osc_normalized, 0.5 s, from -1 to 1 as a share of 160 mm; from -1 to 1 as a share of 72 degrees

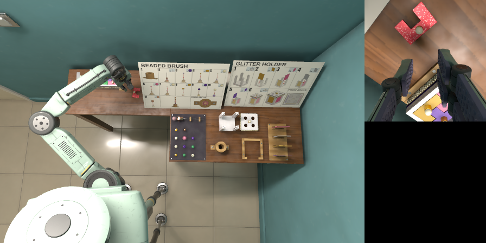R 724 -59 78, 0 0 -100, -62 78 0, 30. Base. Camera 291 -311 1296, 18 -2 -98, -7 -100 1

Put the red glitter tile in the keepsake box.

[-0.115, -0.155, -0.144, 0.002, -0.004, 0.108, 0.50, 0.000, 0.000, 0.000]
